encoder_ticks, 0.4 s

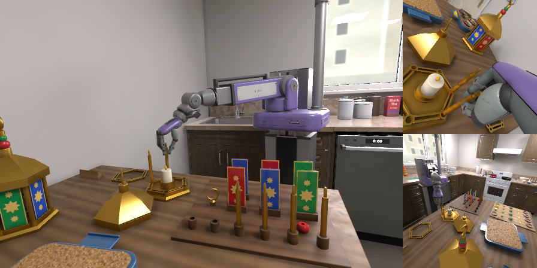R joints 20 86 58 -4 -45 5, 675 -221 982, 6 -4 -100, 92 -40 7, 0, tips 15 42 121, 21 63 123, 4 51 121, -12 52 120, -27 54 107. Torso joints 711. Base. Camera 1231 412 1200, -76 -62 -19, -62 78 -6
2275,3029,58,2004,1530,2104,0,15,42,121,21,63,123,4,51,121,-12,52,120,-27,54,107,711,0,0,2048

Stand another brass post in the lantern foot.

2275,3022,58,2003,1537,2105,0,18,50,118,20,52,121,4,51,122,-12,52,120,-27,54,107,711,0,0,2048
